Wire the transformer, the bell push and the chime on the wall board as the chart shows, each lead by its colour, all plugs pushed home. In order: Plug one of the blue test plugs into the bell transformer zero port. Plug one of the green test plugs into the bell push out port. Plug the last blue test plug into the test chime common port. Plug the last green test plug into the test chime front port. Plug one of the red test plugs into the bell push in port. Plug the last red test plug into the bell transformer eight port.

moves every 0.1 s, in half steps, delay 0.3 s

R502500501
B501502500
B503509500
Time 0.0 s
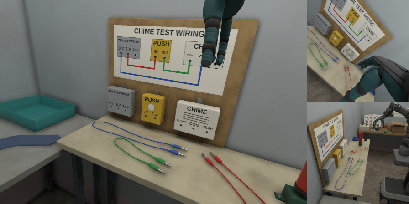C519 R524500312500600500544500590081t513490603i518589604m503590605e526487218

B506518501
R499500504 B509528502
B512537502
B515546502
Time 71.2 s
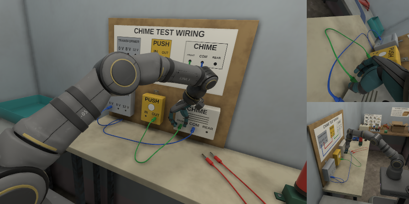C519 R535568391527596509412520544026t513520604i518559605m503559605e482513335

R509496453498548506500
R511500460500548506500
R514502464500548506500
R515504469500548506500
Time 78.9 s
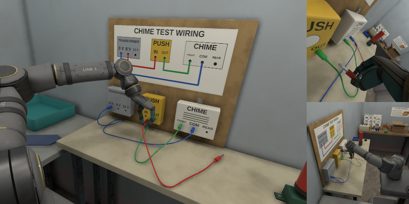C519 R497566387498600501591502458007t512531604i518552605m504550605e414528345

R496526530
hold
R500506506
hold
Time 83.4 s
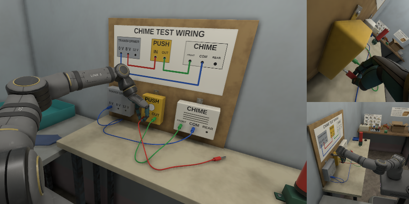C519 R495572408502599512588504452004t510533603i518551605m503549605e421535352

R510504525t508527486i498479491m501489496
R512504530t507523489i499482492m502490496
R512506532t507520492i498484494m503491497
R511510534t507513495i496491496m503492496
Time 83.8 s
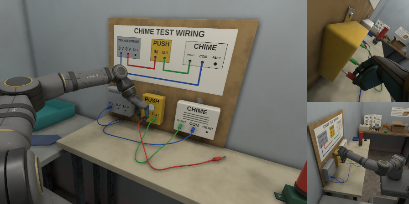C519 R495572408506598520588504452003t508534603i518550605m501549605e418535351

R509516527t506505499i496498499m501493497
R507518521t506499501i499500500m500496498
hold
hold
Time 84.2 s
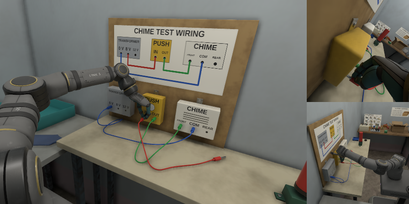C519 R497570411507597521588504453000t507539601i517544604m504550606e420535352

Ri500501500
hold
hold
R503514503499492498500t505500501i500501501m500496499
R507514498499484498500t505495501i501504501m500499499
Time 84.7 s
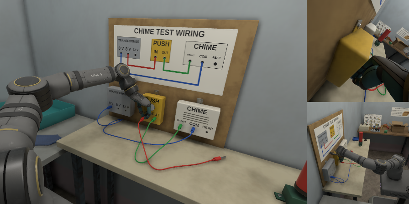C519 R497571413507597521588504453000t508536602i517544603m503551606e421535353

R507516496499484498500t505490502i501508501m500502499
R510516494t504489502i500509501m500504500
R507514491t504489503m500505501
R502506484t502493501m500502500
R496500476i500501500m500501500
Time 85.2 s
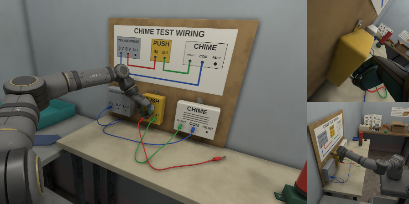C519 R497571412506597521591503459004t510533602i518548604m503551605e420535351

R491498473t501498500
R490500470t500501500e473502484
R491500473t499503500
R493500479
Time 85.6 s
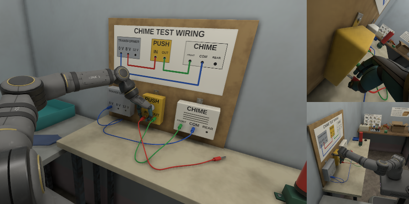C519 R498573410506598521592503460020t513522605i517555605m503555605e417534350

hold
hold
R502500499
hold
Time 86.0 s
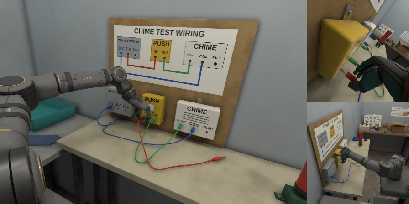C519 R496573406506598521592503460019t513523605i517555605m503555605e413535348

hold
R500500500500506500500i500496500m500495500
R496500499499510502500
R494500500i500496500m500495500
R496500501501506502500i500495500m500495500
R498500501m500495500
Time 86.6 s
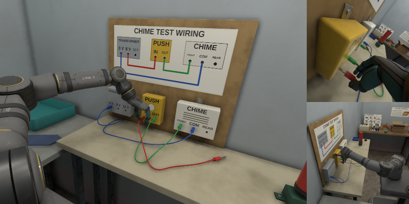C519 R496573406506598521591503460018t513523605i517554605m503554605e413535348

Ri500495500m500495500
R500500500500500500500i501500500m500495500
Rt501509498i500495498m500498499
R503500505t503526490i499484493m501494496
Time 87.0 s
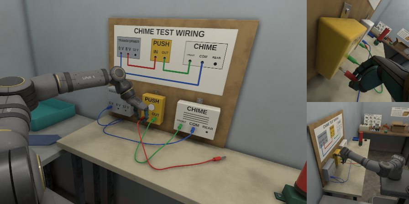C519 R495573406506598521590504456012t513524605i517549605m503547605e414535348

R504500507t505539479i498474486m501488492
R507500512t506541475i497472483m501487492
R508500515t506539476
R508500517
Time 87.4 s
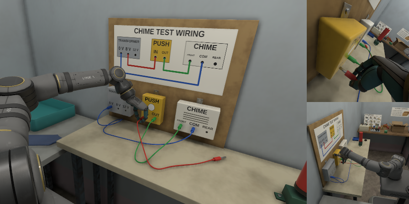C519 R494573406507598521590504456007t513527604i518548605m503544605e413535348

R509500519t508538476i497470483m501487492
R510498524
R512492524
R514490525
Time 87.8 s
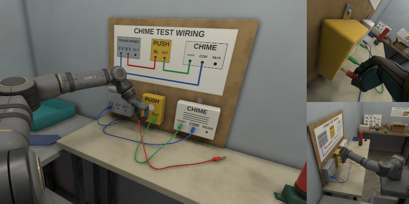C519 R495573407506598521589504455002t510531603i518548605m504543604e415535349

R515490529
R518488532i497471483m502490495
R515484529
R513482520
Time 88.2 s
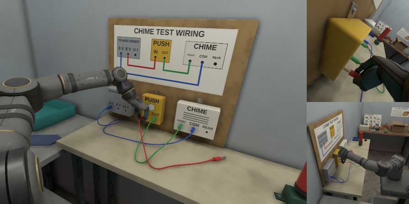C519 R495574408506598520589504455000t509535602i518546605m503539602e417536350

Rt510533478m502489493
hold
hold
hold
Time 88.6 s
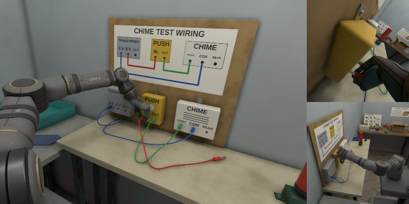C519 R496575411506598520589504455000t509536601i517543605m503540604e419536352

R507482506502500499500t505519491i499486493m501494496
R505482497502504501500t499500500i500500501m500499500
R506482493t500499500i500501500m500501500
R508482492t500499499i500500499m500502500
R507486490498500501500t500500499i500500499
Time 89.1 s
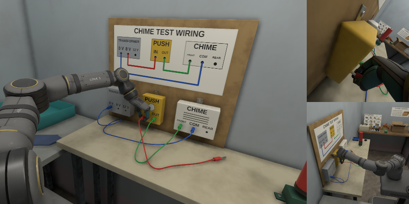C519 R497575412506598521589504455000t509535602i517543604m503540604e419536352

R502490486493500502500t501501499i500501499m500502499
R499492481486500505500t503496500i500508500m499512500
R498492479483500508500t504495500i500509499m500513499
R496494478481500509500t505495500i500507500m500513499
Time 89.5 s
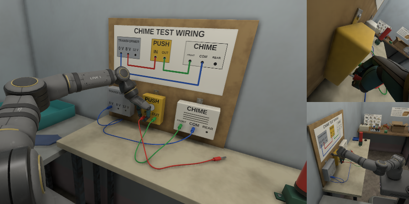C519 R497574411506598521588505453003t508529603i517546605m503543605e419535352

R495498482483500510500t504497501m501504501
R497500489488500507500t503498501i500500501m501499501
Rt500500501
R501500496t499503500
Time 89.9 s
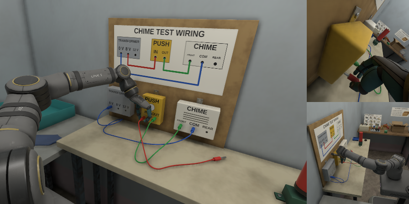C519 R497573408503599513588504453020t512522603i517554604m503556604e421534352

hold
Rt499503500
hold
R500500500t500499500i500494500m500496500
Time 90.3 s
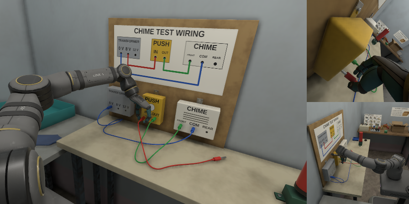C519 R496573406500600508588504452021t514521604i517555605m504555605e422534352

R498500499501500498500
R496500501502500499500t500499500i500494500m500496500
R496500501t500501500i500499499
R496500501502500499500t500506499i500497499m500499500
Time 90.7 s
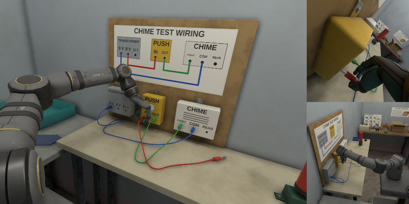C519 R496573406500600508588504452018t513522605i517552606m504553605e422534352

Rt501511498i500494498m500498499
Rt501514496i500491497m500497498
R501498502
R503498505i499490496m500498499
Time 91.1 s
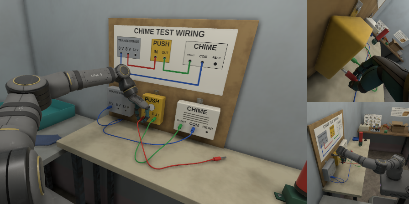C519 R495573406501600509588503453014t513523604i517549605m504550605e421534352

R504498507i499489496
hold
hold
hold
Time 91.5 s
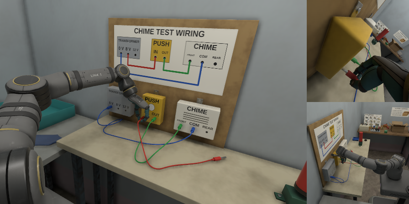C519 R495573407501600509588503453008t513528603i518548605m504548603e421534352

Rt503513496i499487495m500498500
Rt504521492i499482492m500495498
R503500505t504523490i499480490m500494497
R503500505502500501500t504524490i499479490m500494497
R504502507t504525489i500480491
R504500507
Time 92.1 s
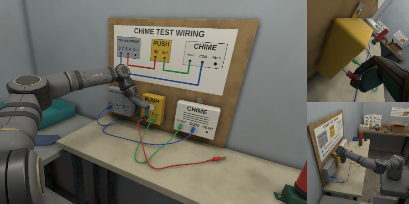C519 R495573407501600509588503452007t512528603i517548605m504547603e421534352

R506500510502498499500t504525489m501493498
R506500510e503508505
R506500510504500499500
R504500507
